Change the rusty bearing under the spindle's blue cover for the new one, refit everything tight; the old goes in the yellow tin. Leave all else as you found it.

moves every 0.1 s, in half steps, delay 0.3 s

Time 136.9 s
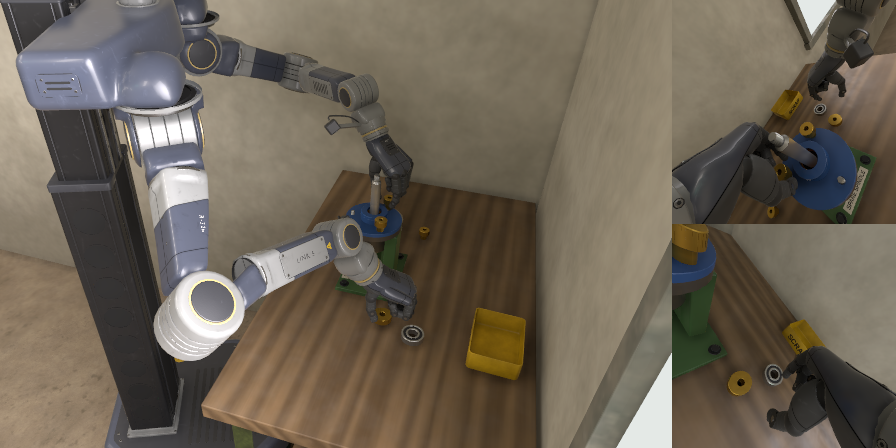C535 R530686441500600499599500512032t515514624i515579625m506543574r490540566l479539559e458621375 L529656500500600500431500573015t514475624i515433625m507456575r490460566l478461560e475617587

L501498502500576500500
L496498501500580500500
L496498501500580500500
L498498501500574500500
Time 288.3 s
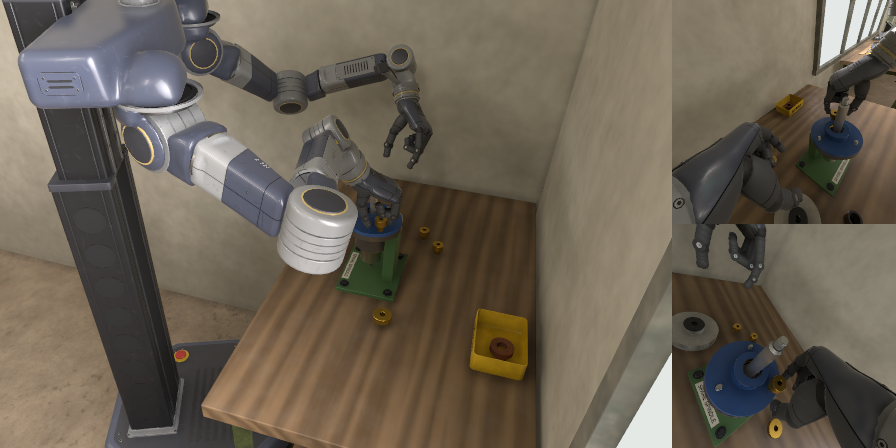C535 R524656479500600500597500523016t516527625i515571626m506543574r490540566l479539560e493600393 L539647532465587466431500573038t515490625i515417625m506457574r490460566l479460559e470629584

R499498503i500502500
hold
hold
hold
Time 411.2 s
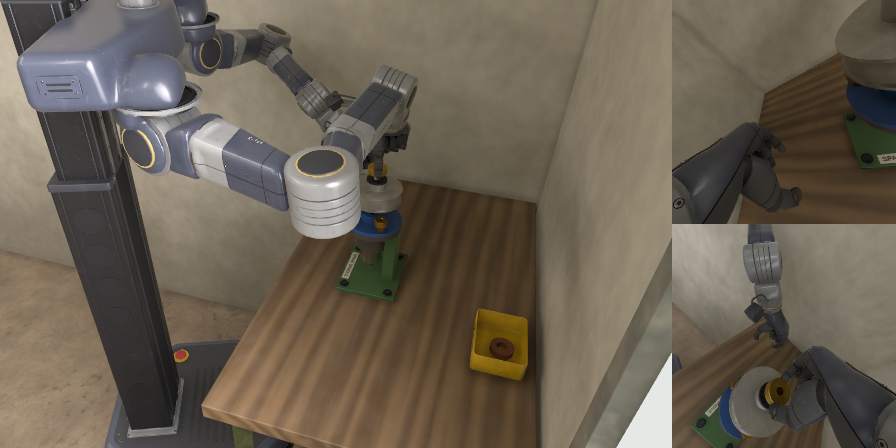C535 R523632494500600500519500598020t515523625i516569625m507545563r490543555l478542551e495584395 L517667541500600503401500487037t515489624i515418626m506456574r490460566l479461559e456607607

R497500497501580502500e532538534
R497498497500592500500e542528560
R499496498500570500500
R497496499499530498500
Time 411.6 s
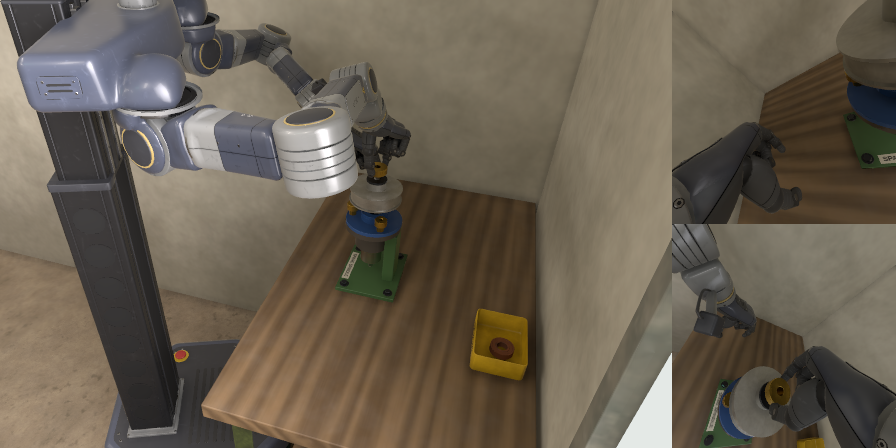C535 R523632494500600500569500572020t515523625i516569625m507545563r490543555l478542551e495573396 L517667541500600503401500487037t515489624i515418626m506456574r490460566l479461559e456606607

hold
hold
R499496498
hold
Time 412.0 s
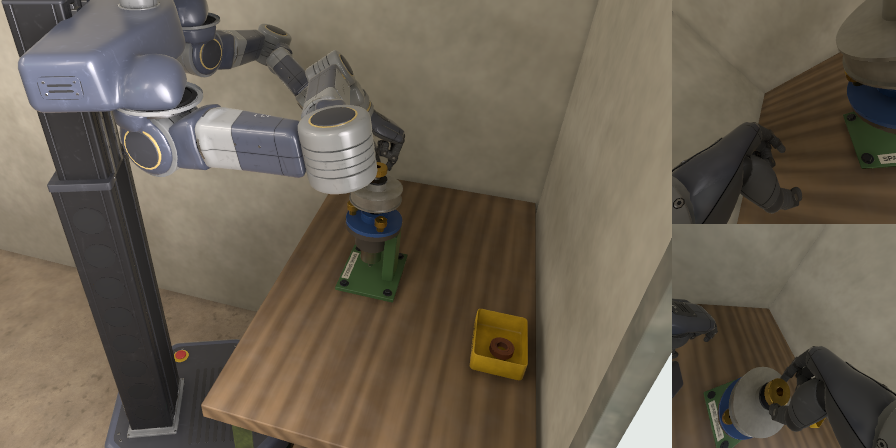C535 R523632493501600500594499533020t515522625i516569625m507545563r490543555l478542551e500576405 L517667541500600503401500487037t515489624i515418626m506456574r490460566l479461559e456607607

R497494499
R497492499
R497490499
R497498499
hold
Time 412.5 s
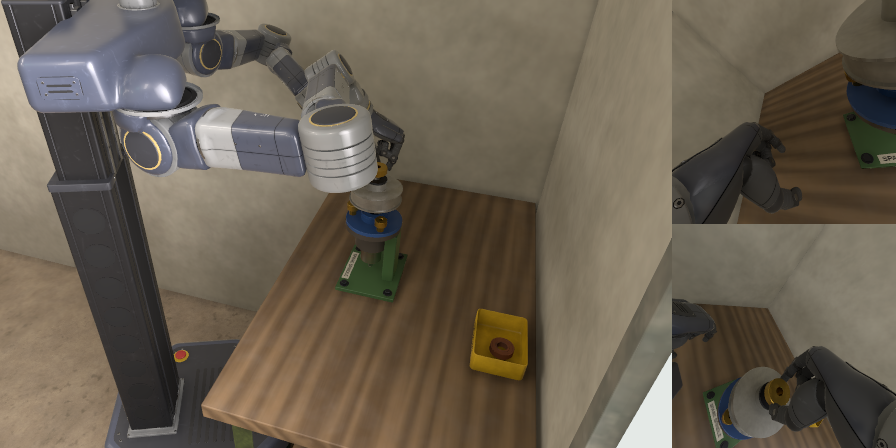C535 R523631493501600500594500533020t515522625i516569625m507545563r490543555l478542551e501576405 L517667541500600503401500487037t515489624i515418626m506456574r490460566l479461559e456607607

hold
hold
hold
hold
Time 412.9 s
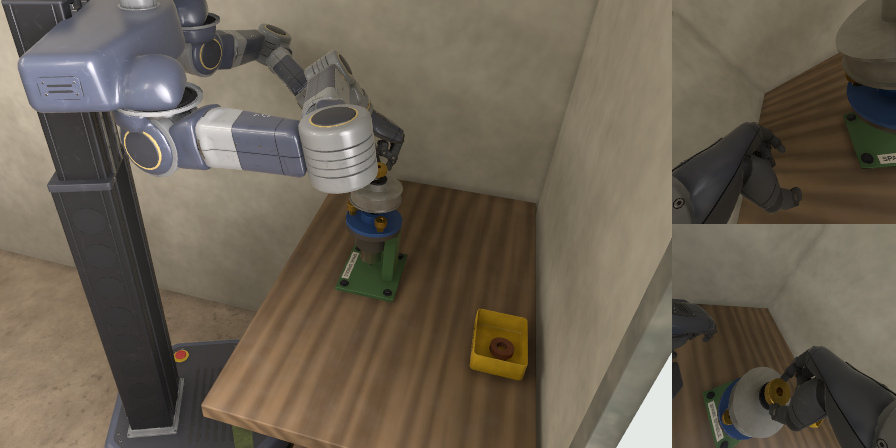C535 R523631493501600500594499533020t515522625i516569625m507545563r490543555l478542551e501576405 L517667541500600503401500487037t515489624i515418626m506456574r490460566l479461559e456606607

Rt503513497i501488497
R496500499t501506499i500495499
R496502501t500499500i500501500
R493502504t500498500i500502500
R487500519t500497500i500503500
R480500529t500497500
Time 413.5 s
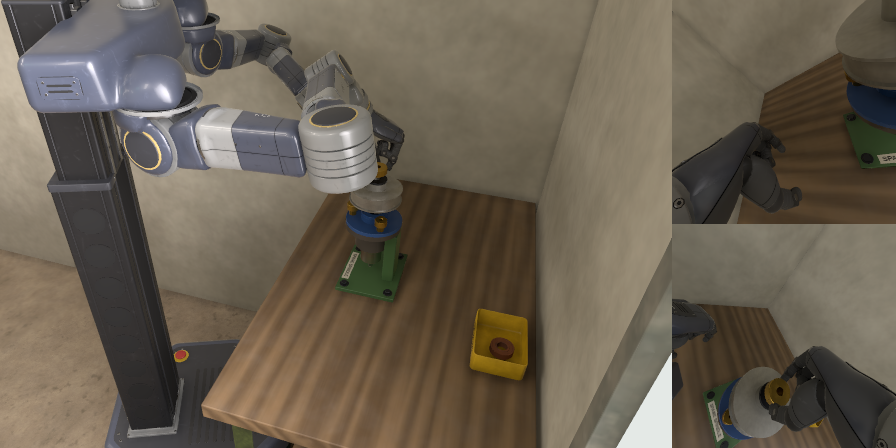C535 R523632493501600500594499533021t515522625i515570625m507545563r490543555l478542551e501576405 L517667541500600503401500487037t515489624i515418626m506456574r490460566l479461559e456607607

R476500503i501501500
R481500466m500499503r500499502l500499501
R506498452t501500500i500501500m500499505r500497503l501497503e477498453
R529500453i498494499m500499505r500497503
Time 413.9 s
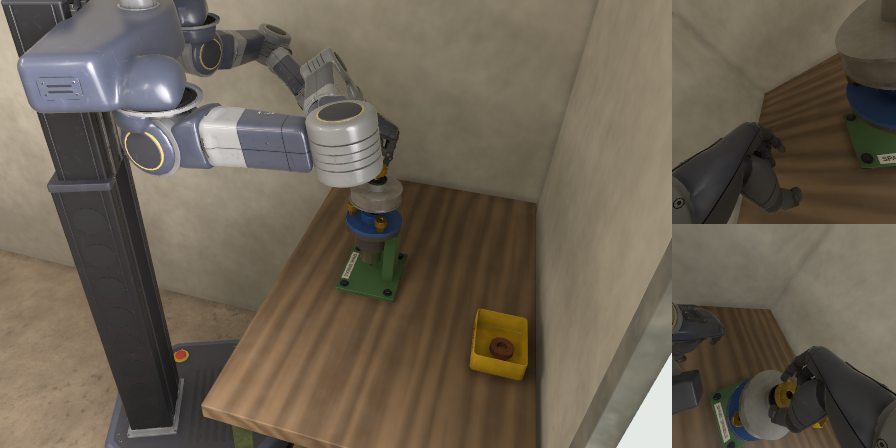C535 R520632497500600500594500533025t515519625i515573625m507545563r490543555l478542551e503576410 L517667541500600503401500487037t515489624i515418626m506456574r490460566l479461559e456607607

R534500483t500501500i498490499r500498503l501499502
R528500521i499493499r500500502
R504500545i500499500m500499503r500500502l500500502
R477498547i500501500m500499504r500500502l500501504
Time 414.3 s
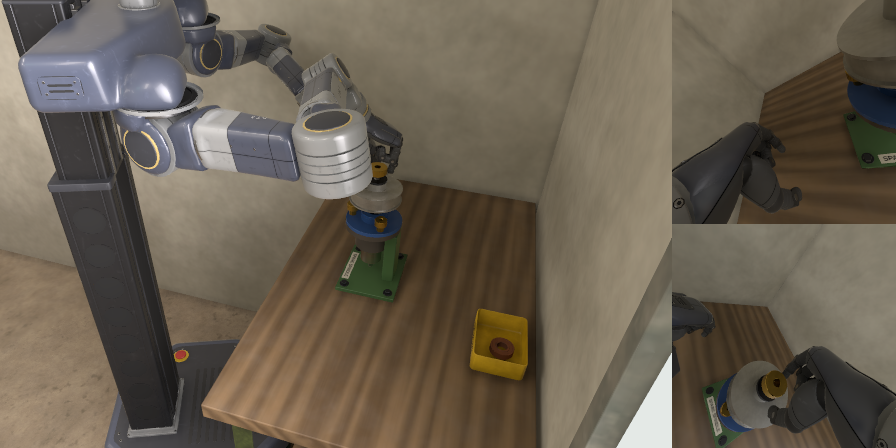C535 R523632489501600500594500533026t515518625i515575625m507544568r490540558l479539553e499576402 L517667541500600503401500487037t515489624i515418626m506456574r490460566l479461559e456607607

R461498523t505505500e509492522
R461498489t504506499i500501500r500500502l500500503e495490491
R483498459t501502499m500500501r500500502e482496464
R510500446i500499500m500500501
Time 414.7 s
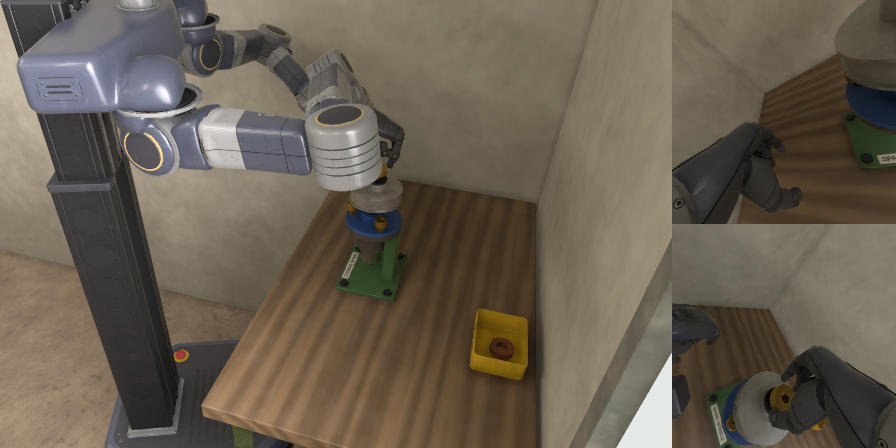C535 R522632497500600500594500533026t514517625i515573625m507543571r490540561l479539556e502577409 L517667541500600503401500487037t515489624i515418626m506456574r490460566l479461559e456607607

R532502461i499493499r500500502l500500501
R535500491t499499501i499490500
R521498527i500495500r500500502
R499500551i500499500m500500501e524496549
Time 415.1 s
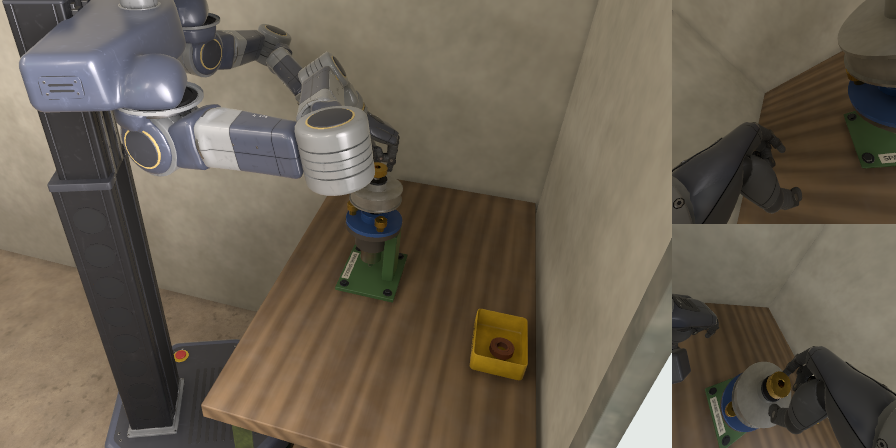C535 R522632491501600500594499533026t515520624i515579626m507543573r491540563l478539558e500576403 L517667542500600502401500487037t515489624i515418626m506456574r490460566l479461559e456607607

R473500542500500500500i500501500e518492543
R457498518t506507500i500502500e507494517
R466498479e492498482
R487498452t501502499e479500454
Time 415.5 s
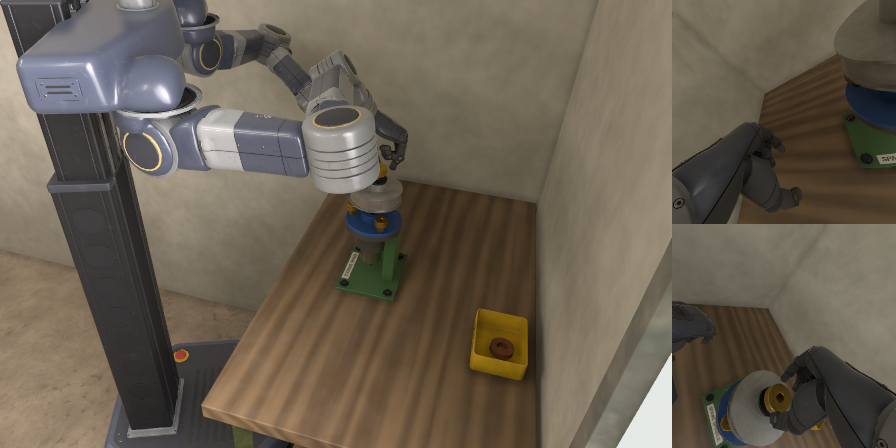C535 R524632496500600500594500533029t511514625i515572625m507543573r491540565l478539559e502577407 L517667541500600503401500488037t515489624i515418626m506456574r490460566l479461559e456607607

R516500451l501500501e478504450
R535502464t500499500i499491499
R532500502i500491499
R518498538t500499500
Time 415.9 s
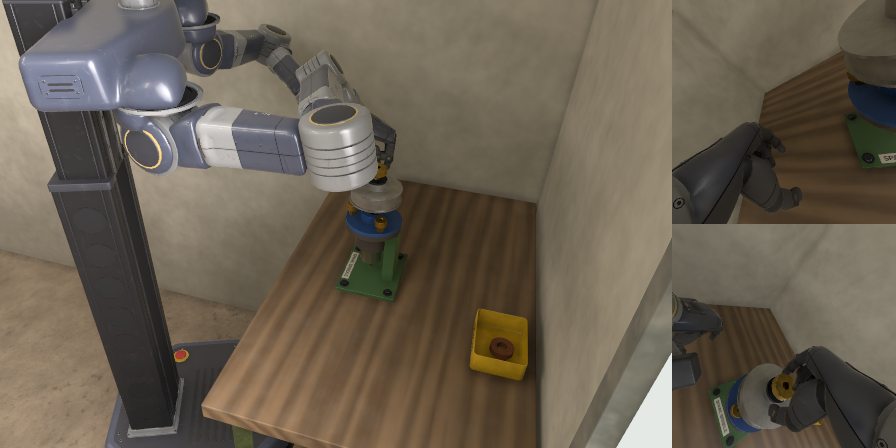C535 R520632493501600500594499533027t515521624i516583626m507543574r491540565l478539559e501576405 L517667542500600502401500487037t515489624i515418626m506456574r490460566l479461559e456606607

R492500547i499500500
R468500539i500501501e516494537
R461500508t505507500e503490510
R466498473t502504500i500501500
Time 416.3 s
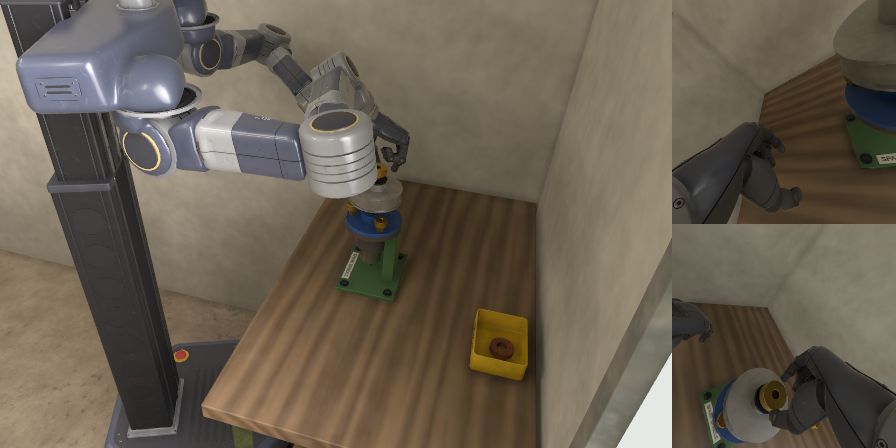C535 R525632494500600500594500533028t511514624i515572625m507543574r491540566l479539560e501577405 L517667541500600503401500488037t515489624i515418626m506456574r490460566l479461559e456606607

R495498451t500501500
R522500449i499496499
R534500475i499490499
R532498509i500491499
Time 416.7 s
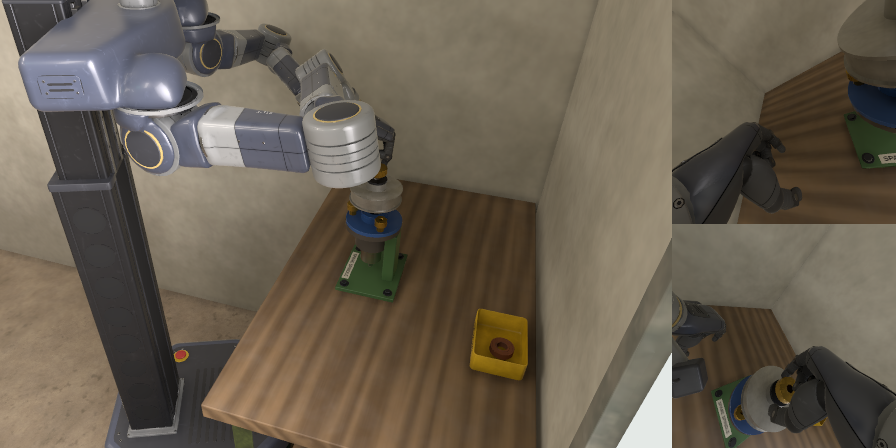C535 R519632495501600500594499534026t516521624i516581626m507543574r491540566l479539560e502576408 L517667542500600502401500487037t515489624i515418626m506456574r490460566l479461559e456606607

R510500539i500498500e519496540
R487500550i500501500e522492550
R466498532e513494534
R458500501t505506500e501496504
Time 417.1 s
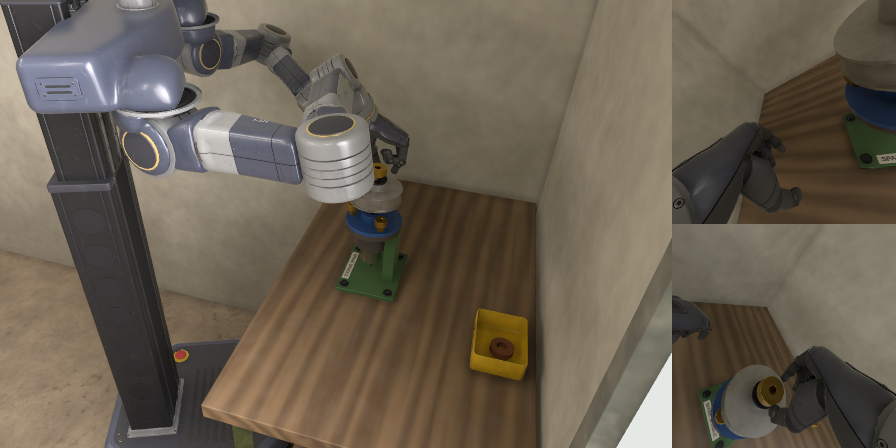C535 R526632492500600500594500533024t514519624i515572625m507543574r491540566l479539560e500578403 L517667541500600503401500488037t515489624i515418626m506456574r490460566l479461559e456606607

R475500466t502503500e487500471
R500498448t500501500e476504451
R525500454e480508456
R536500480t499499500i499490499e493506483
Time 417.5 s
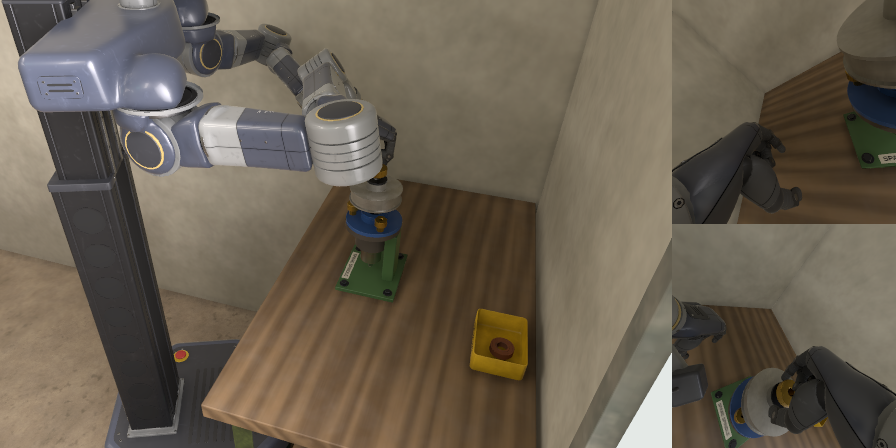C535 R519632496500600500594500533025t515520624i515575625m507543574r491540566l479539560e502576409 L517667542500600502401500487037t515489624i515418626m506456574r490460566l479461559e456606607

R527500519i500493500e512500524
R506500546i500499500
R480498544
R461498529t505505500
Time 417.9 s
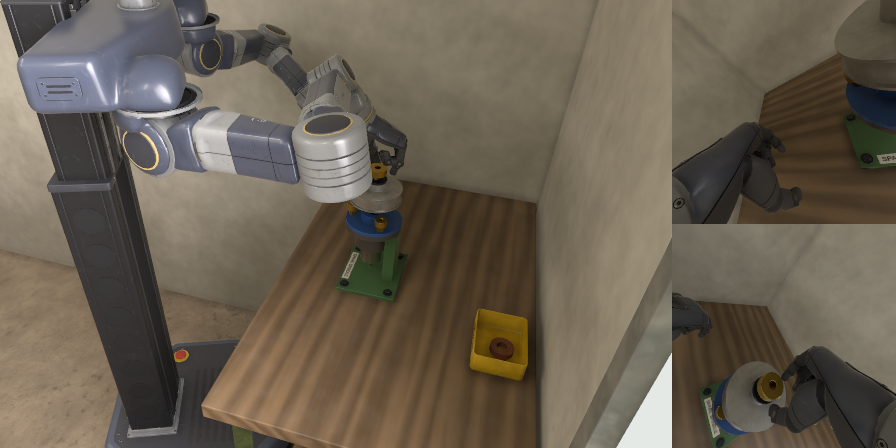C535 R525632490500600500594500533023t515520624i515573625m507543574r491540566l479539560e499577402 L517667541500600503401500487037t515489624i515418626m506456574r490460566l479461559e456607607

R463498491t504506500i500501500
R479500459
R507500450t500501500e477500453
R530500457i499492500
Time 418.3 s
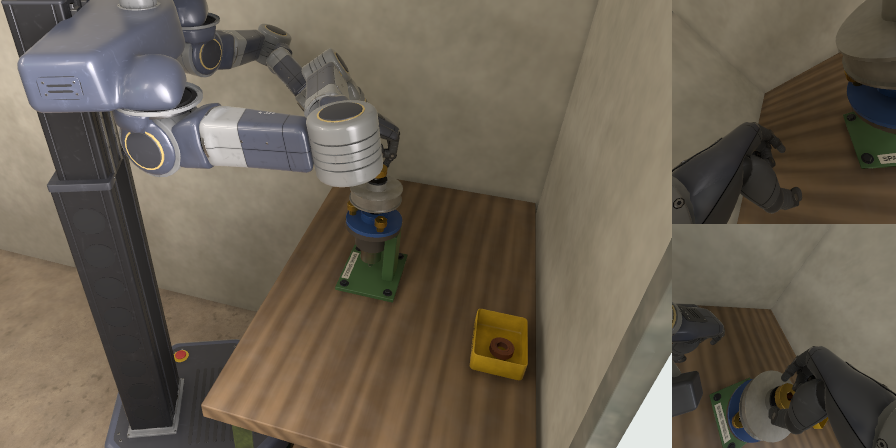C535 R520632498500600500594500533024t515519624i515573625m507543574r491540566l479539560e503577410 L517667541500600503401500487037t515489624i515418626m506456574r490460566l479461559e456607607

R532500490t499499500i499490500
R525500528i500495500
R500500546t500499500i500499500
R475498546i500501500
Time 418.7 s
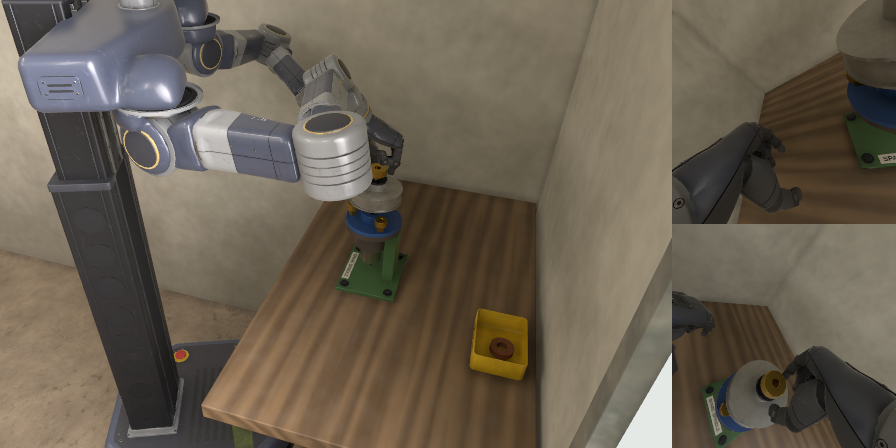C535 R524632489500600500594500533023t515521624i515575626m507543574r491540566l479539560e499577402 L517667541500600503401500487037t515489624i515418626m506456574r490460566l479461559e456606607

R462498518t506506500e507490521
R463500482
R486500456t501502500
R513500448
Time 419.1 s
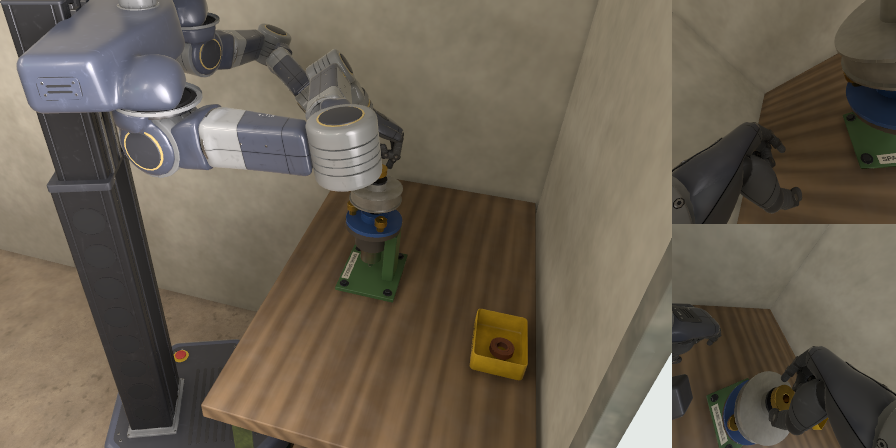C535 R522632498500600500594500533026t514518624i515573626m507543574r491540566l479539560e503578409 L517667541500600503401500487037t515489624i515418626m506456574r490460566l479461559e456607607

R531500465t499499500i499492499
R535500497i500491499
R518500532e517498533
R495500550i501500500e523492552
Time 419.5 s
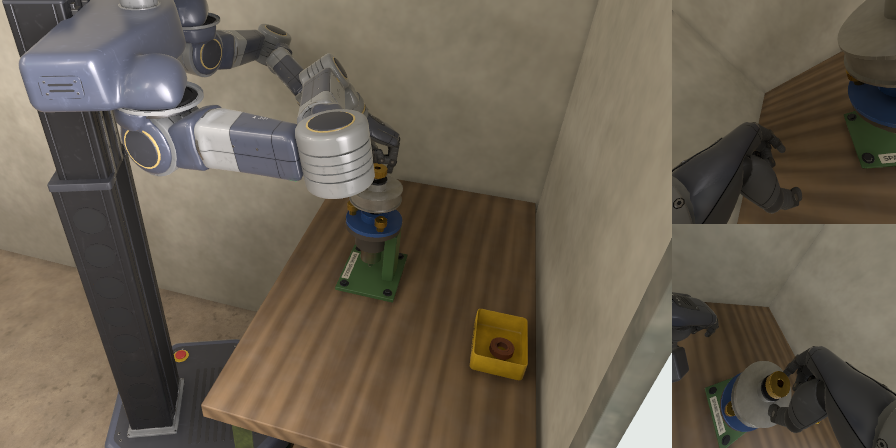C535 R522633490500600500594500533025t516520624i515578626m507543574r491540566l479539560e500577403 L517667542500600503401500487037t515489624i515418626m506456574r490460566l479461559e456607607

R470498539t503502500i500501500e516494539
R458498513t506507500e505494517
R469498476
R491498451t501501500
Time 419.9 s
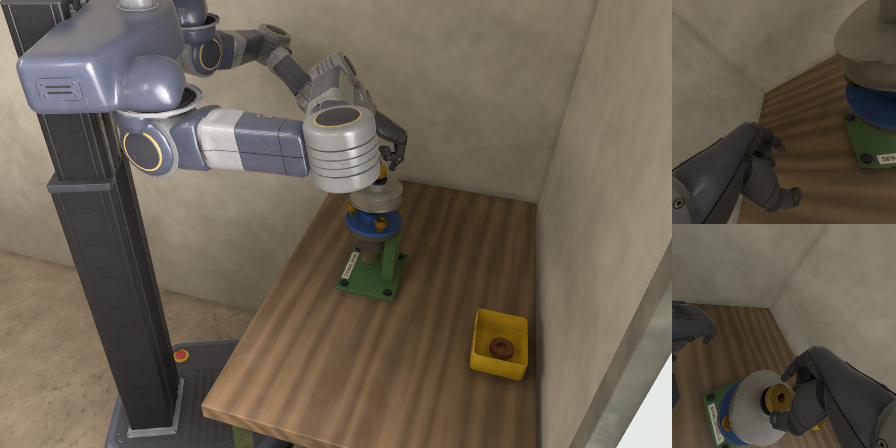C535 R524633496500600500594500533028t512515624i515573625m507543574r491540566l479539560e502577408 L517667541500600503401500488037t515489624i515418626m506456574r490460566l479461559e456607607

R518502450t499500500
R533502464i499491499
R524500482i500492499
R509498495i500497500
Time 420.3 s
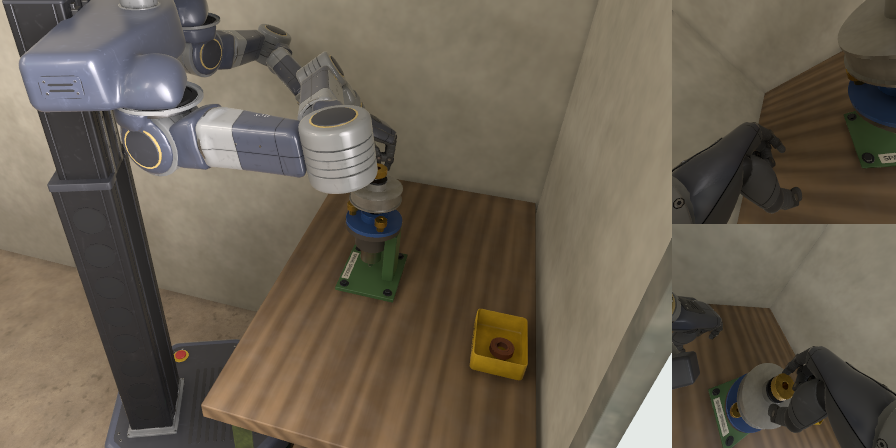C535 R520632492501600500594499533027t516520624i515582626m507543574r491540566l479539560e501577405 L517667542500600502401500487037t515489624i515418626m506456574r490460566l479461559e456607607

Ri500500501
Ri500501500
Ri500501500
hold
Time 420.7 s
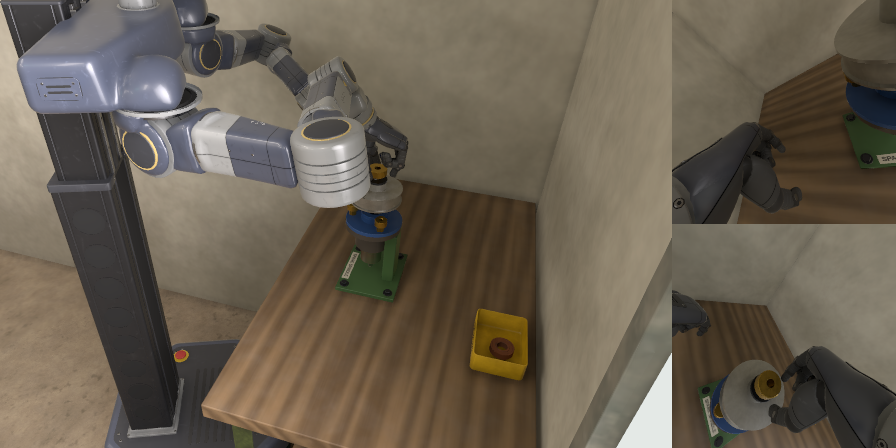C535 R525633489500600500594500533023t515520624i515572625m507543574r491540566l479539560e498578401 L517667541500600503401500487037t515489624i515418626m506456574r490460566l479461559e456607607

R502498512
R507500536e519494540
R498500547
R474498544
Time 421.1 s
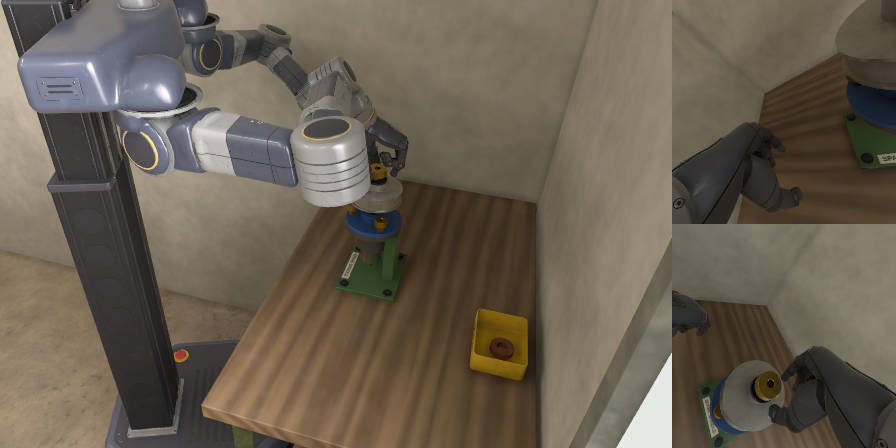C535 R525633489500600500594500533023t515520624i515573625m507543574r491540566l479539560e498578401 L517667541500600503401500487037t515489624i515418626m506456574r490460566l479461559e456607607

R460498521t506506500
R464500484t505506500
R482500457t501501500
R511500448e476500449
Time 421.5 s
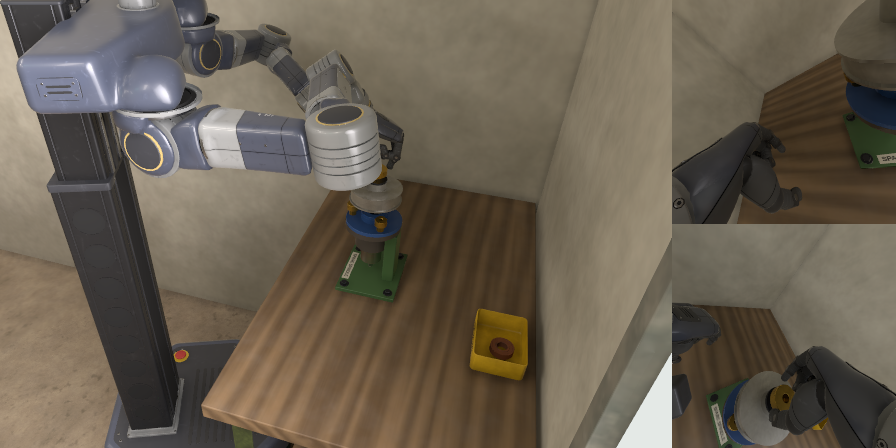C535 R522633497500600500594500533026t513518625i515574625m507543574r491540566l479539560e503577409 L517667541500600503401500487037t515489624i515418626m506456574r490460566l479461559e456607607

R530500461i499492499e483500466
R535500497i500490499e501500504
R522500531i500496500
R495500550i500500501
